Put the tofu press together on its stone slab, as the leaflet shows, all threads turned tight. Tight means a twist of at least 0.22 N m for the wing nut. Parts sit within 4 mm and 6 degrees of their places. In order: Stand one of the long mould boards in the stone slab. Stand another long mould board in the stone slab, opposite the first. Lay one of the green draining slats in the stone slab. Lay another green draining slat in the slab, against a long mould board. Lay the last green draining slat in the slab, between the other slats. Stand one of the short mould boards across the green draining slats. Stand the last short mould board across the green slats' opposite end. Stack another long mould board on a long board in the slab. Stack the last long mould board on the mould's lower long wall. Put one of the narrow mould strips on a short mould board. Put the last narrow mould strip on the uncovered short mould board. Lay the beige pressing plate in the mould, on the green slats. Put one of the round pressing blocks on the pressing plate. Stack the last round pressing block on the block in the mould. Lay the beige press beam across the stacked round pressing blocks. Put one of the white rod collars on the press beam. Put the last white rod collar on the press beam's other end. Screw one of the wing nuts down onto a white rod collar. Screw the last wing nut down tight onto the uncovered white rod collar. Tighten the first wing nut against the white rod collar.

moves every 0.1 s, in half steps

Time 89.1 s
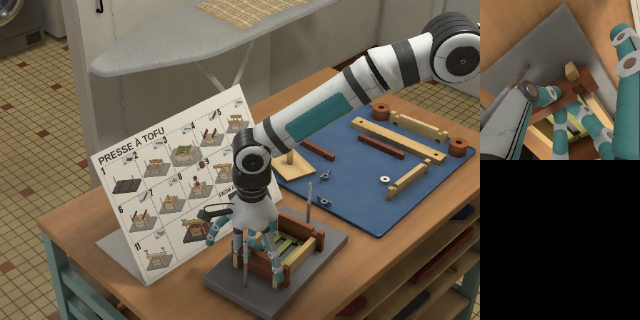C536 R503755517501600498561501579008t500488645i589471645m507510645r493510645l411471645e592641523

hold
Rm494481488r505484490
hold
Rt500512493m496489494r503491495
Rt500501500m499499500r500499500
R502496500t500499500m500501500r500501500
Rr500501500
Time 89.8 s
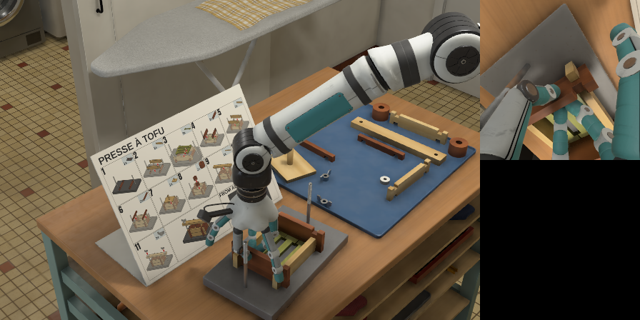C536 R503755517500600498561501579012t500486646i589471645m507512646r492512645l411471645e592641523

Rt500500499m501500499r499500499
Rt500499499m501500499r499500499
R504496502t500497499m503502499r497502499
R504492502m503503500r497503500
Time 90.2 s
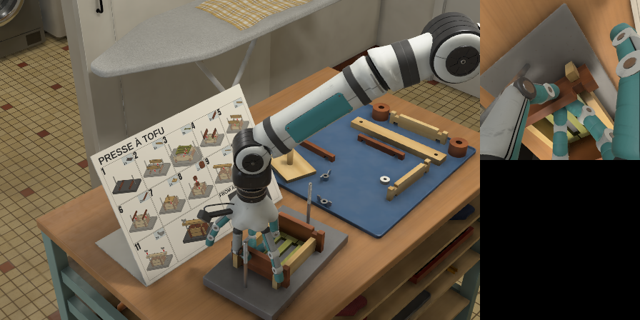C536 R503755517500600498561501579015t500484645i589471645m509513645r491513644l411471645e592641523

R502480500t500498500m502502500r498502500
R504462500t500498501i510497495m501502501r499501501l490497495
R508438502t500497501i513496492m501501501r499501501l487496492
R512410508500496500500i513496492r499501502l487496492
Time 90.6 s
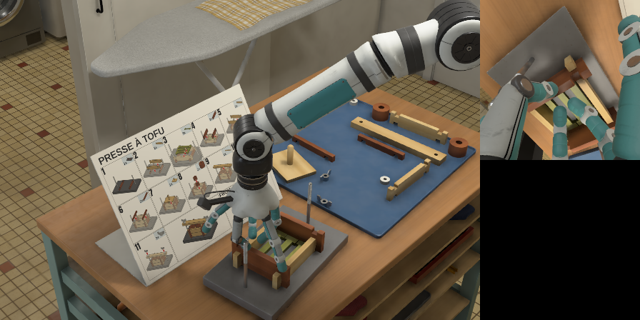C536 R504745517500600498560501580021t500481646i598468640m510515646r489515645l402468640e594635524

R529404523500488500500i513496491m501501501l488496491
R559416544500478500500l489496492
R582440561500468500500i508497494l491497493
R596466573500462498500i505498495
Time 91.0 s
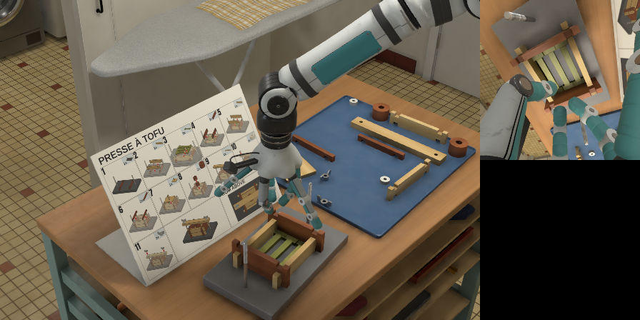C536 R517729528500600498544502590023t500480646i611464631m511516646r489516647l389464631e603614528

R601486577502458498500l498499498
R601494579502458500500l499500499
R601496579500460500500i504499496
R603494580500460498500i504499496l499500499
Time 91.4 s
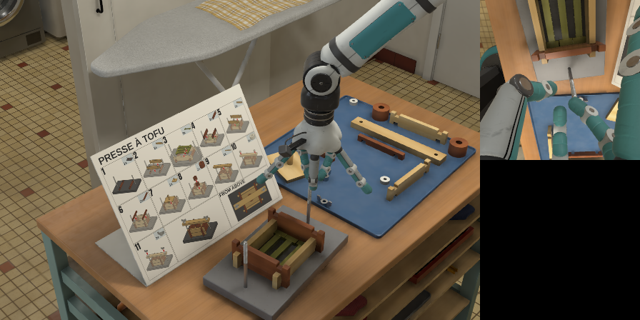C536 R540728545500600499513501599023t500480646i609465632m511516646r489516647l389464631e615599536

R601494577502458498500l498499498
R601494577502458498500
R601494577502458498500
R601494579500458500500l499500499
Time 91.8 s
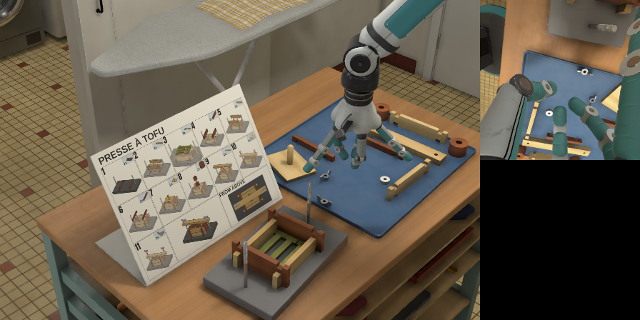C536 R562727562500600500481500598023t500480646i609465633m511516646r489516647l387463629e627590543

R601496579500460500500
R603496580502460500500
R601496577502458500500
R601496577502458498500
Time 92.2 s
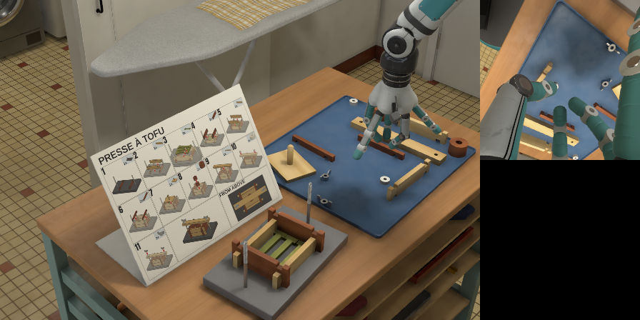C536 R584726580499600500451500587023t500480646i609465633m511516646r489516647l389464631e638584549

R598508575502460498500
R592534571500462498500l498499498
R572566556500470498500
R541594535502484500500
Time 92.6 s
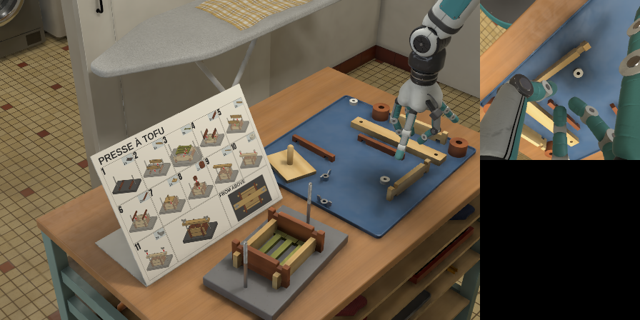C536 R602737593500600499431500572023t500480646i609465633m511516646r489516647l387463629e642585559

R518602515502492500500
R506592504
R502576500
R504556498
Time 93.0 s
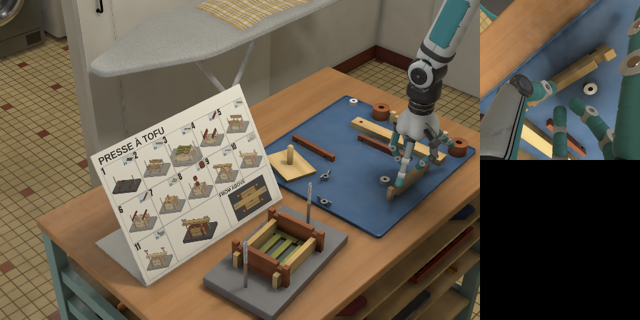C536 R603756595500600500429500571023t500480646i609465633m511516646r489516647l387463629e632597570

R502534500
R502514500
hold
hold
hold
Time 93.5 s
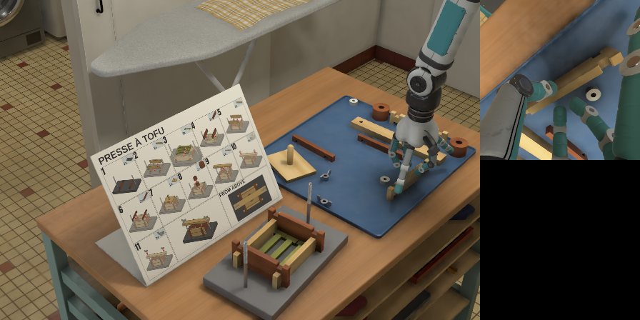C536 R603759595500600500429500571023t500480646i609465633m511516646r489516647l387463629e629600572

hold
hold
R500500500
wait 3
R502508498
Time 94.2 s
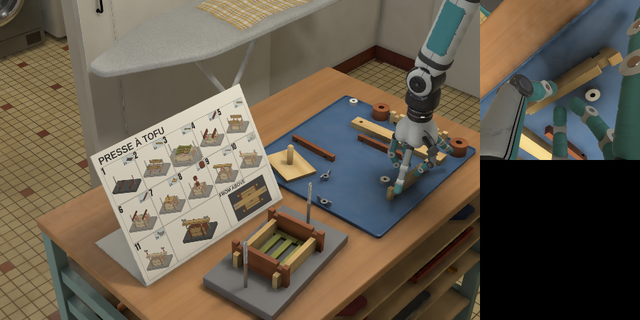C536 R603759595500600500429500571023t500480646i609465633m511516646r489516647l387463629e629601572

R500518498
R500522500
R500518502
R502510500
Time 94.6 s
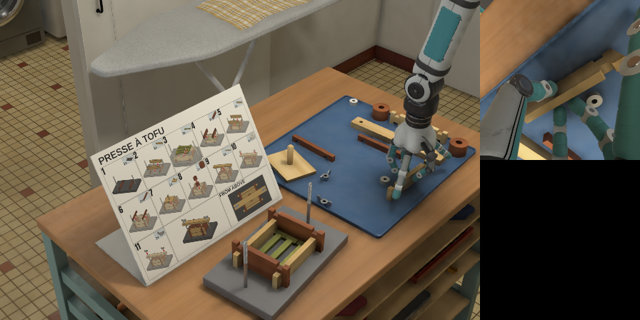C536 R602764595500600500429500571023t500480646i609465633m511516646r489516647l387463629e627604574

hold
hold
hold
Rt500501500m500499500r501499500
Rt500504500m498496500r503496500
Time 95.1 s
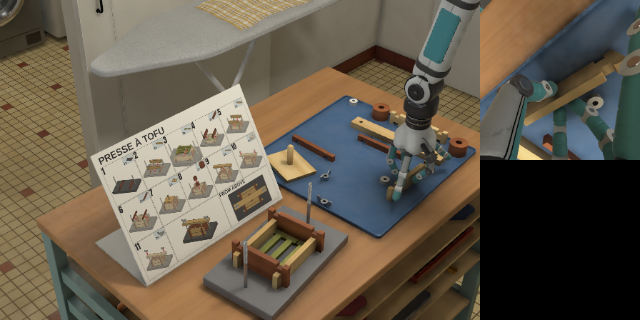C536 R602764594500600500429500571022t500481646i609465633m511516646r489516647l387463629e626605574

hold
Rt500504500m497496500r503496500
Rt500504501m497496500r503496500
Rt500502499m499498499r502498499
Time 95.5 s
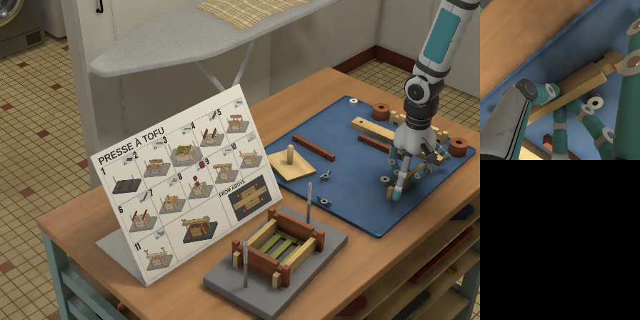C536 R602764594500600500429500571012t500485647i609465633m508511647r492511647l387463629e626604574

Rt500510494i502499498m494492495r506492494l502501502
Rt500518488i499500501m491487490r509486489l505502505
R502496498i495501504l507503506
R496478494t500518488i494502505m491487490r509486490l507502506
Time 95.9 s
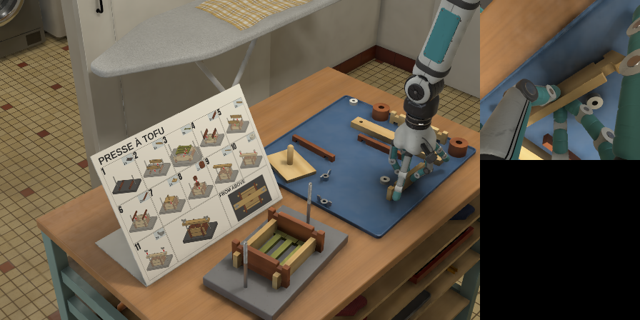C536 R602764594500600500429500571008t500487645i606465635m507510645r494510645l393465634e626604574

R486458486t500519487i494502504m491486489r509486489l506502505
R463452461t500520487i495502503m490485489r510485489l506502505
R440456436500498500500t500520487i496501503r510484489l506502504
R425462419500496498500t500521486i494502504l504501503
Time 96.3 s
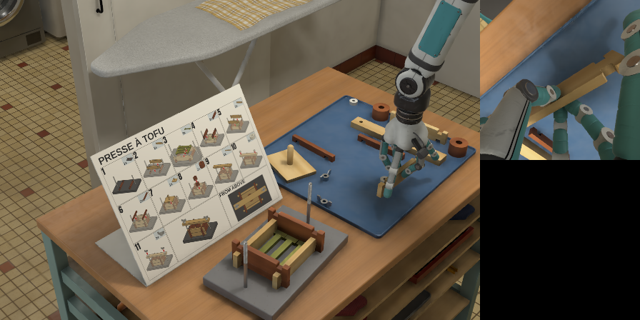C536 R592754584500600501429500570008t500488645i600467639m507510645r494510645l400468640e626598564

R417468413498494500500i494502504m490485488r510484488
R413472411498494500500t500520486i498501501r509484488l503501502
R413472411498496500500i499500501m491485489l501500500
R415472411498496502500t500519487i499500501r509485489
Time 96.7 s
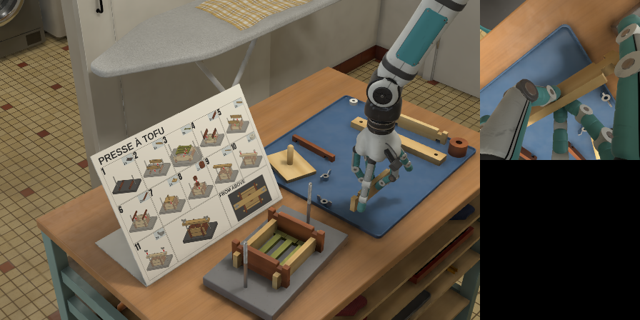C536 R572748564501600500426500567007t500488645i597468642m507510645r494509645l402468641e620596550

R415472411500496502500i499500501l501500500
R415472411500496500500i503499498l504502503
R415472411498494500500r508485489l506502503
R415472413
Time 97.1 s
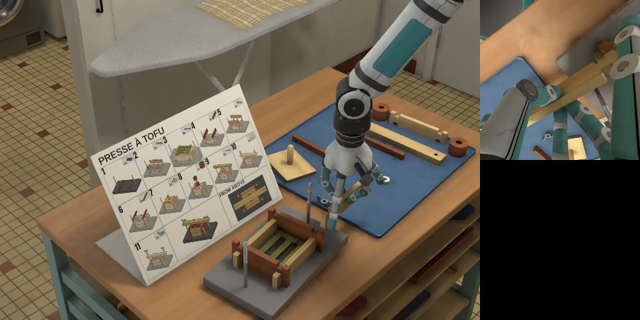C536 R555743546501600501424500565007t500487645i598468641m507510645r494510645l405469643e615598538

R415472413498496502500l502500501
R417476413498494502500l503501501
R421480417
R434498432500496502500
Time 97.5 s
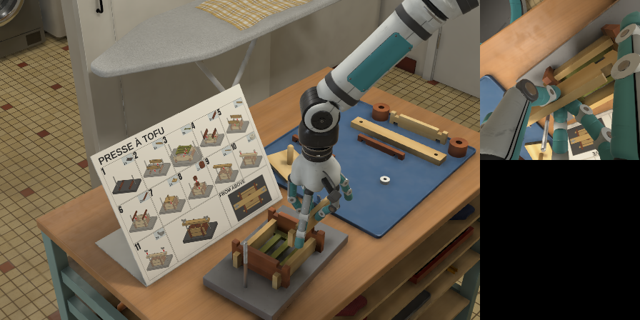C536 R534738525501600500422500562007t500487645i599468641m507510645r494509645l410471645e609604528

R450516446
R471530469
R490534490498500500500
R502522500
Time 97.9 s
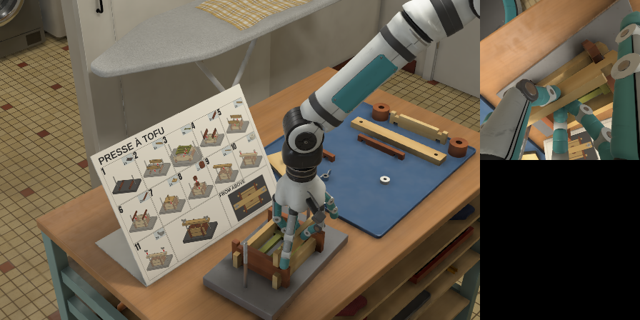C536 R528745519501600500421501562007t500487645i599468641m507510645r494509645l410471645e604613524

hold
hold
Rm492485489r507484489l501500500
hold
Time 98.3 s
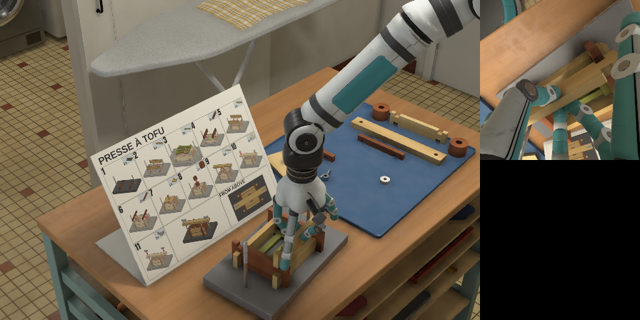C536 R528745519501600500421501561007t500487645i599468641m507509645r494509645l411471645e603613524

R502500498
R500502498
R502504498
R504508500
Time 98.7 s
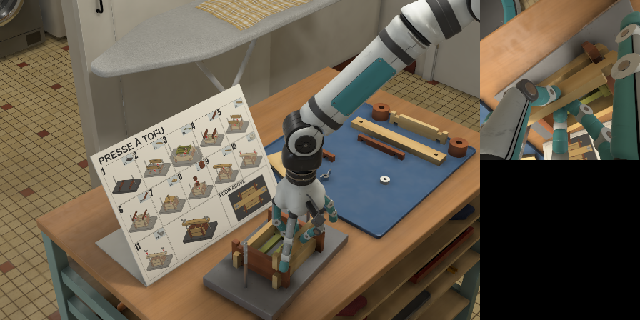C536 R528746519501600500421501562007t500487645i599468641m507509645r494509645l411471645e603614524

R504510500
R502508500
R502508500
R504508500
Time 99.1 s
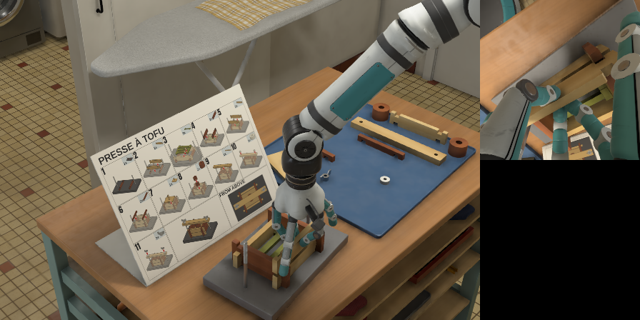C536 R528749519501600500421501562007t500487645i599468641m507509645r494509645l411471645e602616524

R504508502
R504508502
R502506500
R502502500t500520486m493485490
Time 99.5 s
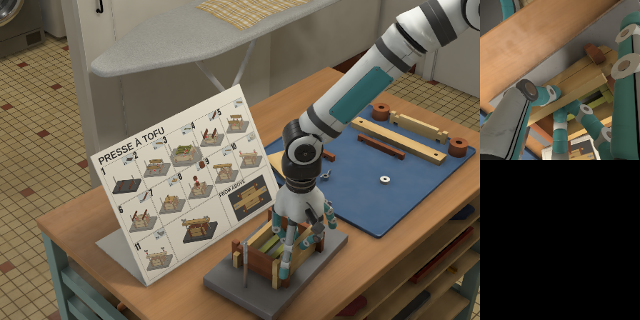C536 R527751519501600500421501561007t500487645i599468641m507509645r494509645l411471645e601617524

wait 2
Rt500512493m496491495r504491495
Rt500501500i501500500m500499500r500499500
R504496500t500499500m500501500r500501500
Rr500501500
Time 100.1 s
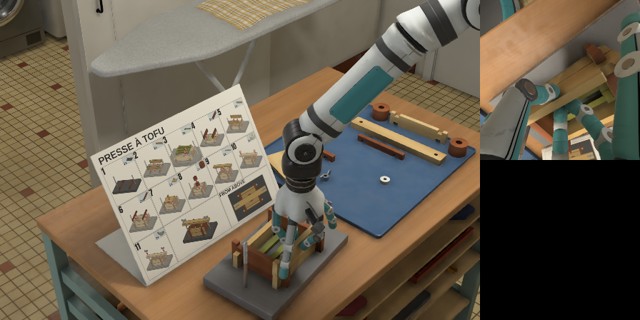C536 R528750519501600500421501562011t500485646i599468641m508511646r493511646l411471645e601617524

Rt500500499m500500499r499500499
Rt500500499i499500501m501500499r499500499
R502494500t500497500i501500500m503503500r497503500l497499499
R502488500t500496500i501499499m503504500r497504500
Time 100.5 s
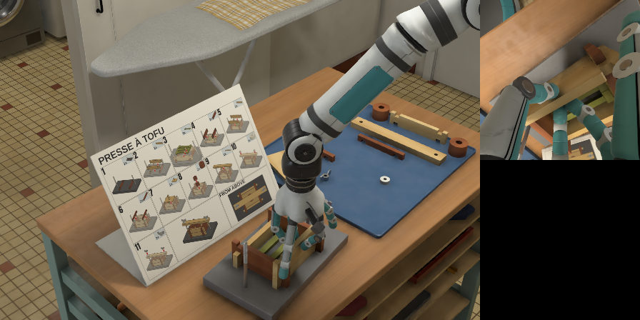C536 R527750519501600500421501562015t500483646i600468640m509512645r491512646l410470644e601617524

R504468502m502503500
R508446506500498502500t500499500i505498496l490497494
R517426521500492502500t500500501i508498494m501501501r499502501l487496492
R533420543500486500500t500499501i514496489m501501501r499501501l487496492
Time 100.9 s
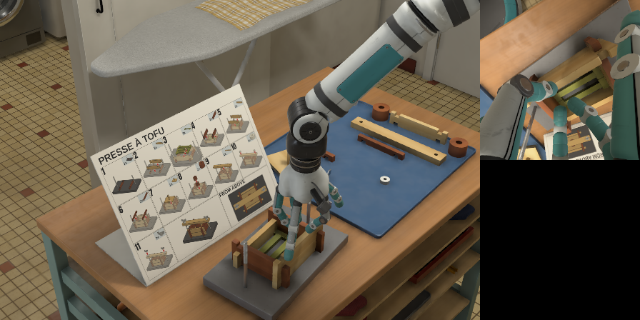C536 R530737522500600500419500558021t500481646i601467639m511515646r489515646l399467638e606609525

R554446572500478498500m501501501r499501501l490497493
R571482594500470498500l491497493
R579508605500466500500l493498494
R578518607500464500500i503499497
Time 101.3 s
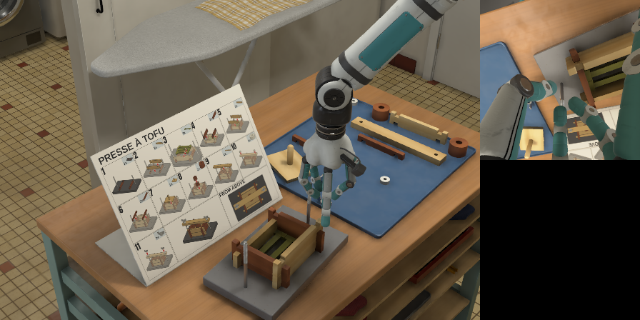C536 R545735543500600499407500538023t500480647i611464631m511515646r489516647l389464631e615599534

R579520605502466500500l497499498
R579520603502466500500
R579520603502466500500i502499498m500501500
R579520605502466500500
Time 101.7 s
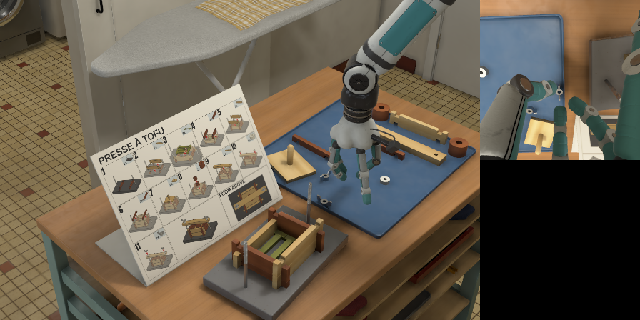C536 R560739563499600500401499515023t500480647i611464631m511515646r489516647l387463629e620595546

R579520605500466498500
R579520605500466498500i501500499
R579520605502464500500
R579520605502464500500
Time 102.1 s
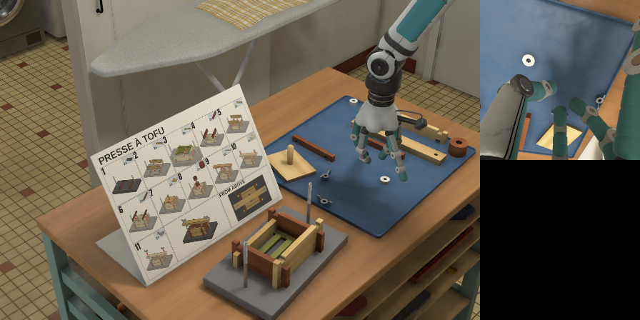C536 R579744589500600499401499485023t500480647i612464630m511516646r489516647l387463629e626596559

R577520605502466500500
R577522605502466500500i502499498
R579522605502466500500
R578520607502466500500
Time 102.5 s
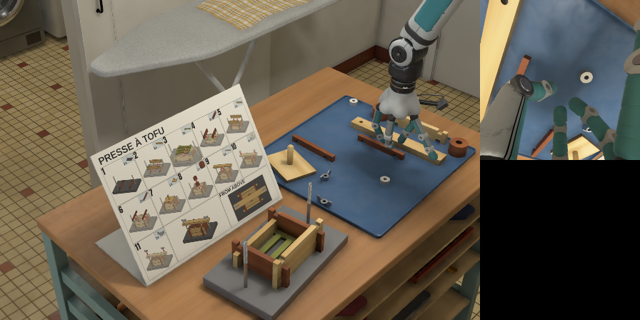C536 R596749612499600499408499460023t500480647i612463629m511516646r489516647l387463629e633599573

R576518607502466500500i501500499
R577520605502466498500
R575520603502466498500
R571520598502468500500
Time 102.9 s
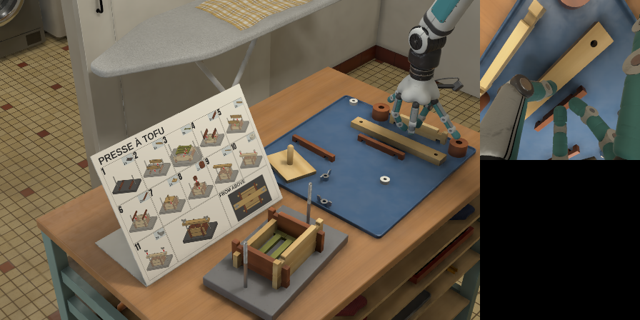C536 R613754635499600499422499437023t500480647i611464631m511516646r489516647l387463629e641605587

R561520584502472500500
R552518570502478500500
R536518549502484498500
R523518531502490498500
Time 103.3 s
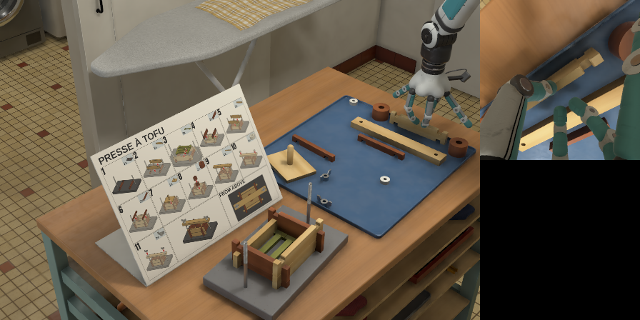C536 R623759649500600499433499426023t500480647i611464631m511516646r489516647l387463629e647612596

R512510512502494500500
R504502502
R500498498
hold
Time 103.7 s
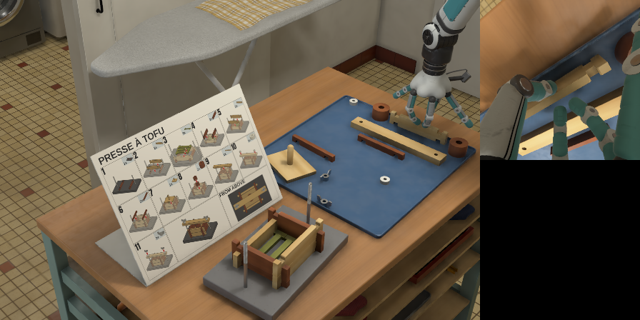C536 R624760650499600500434500425023t500480647i611464631m511516646r489516647l387463629e648613597

hold
hold
hold
R500498496
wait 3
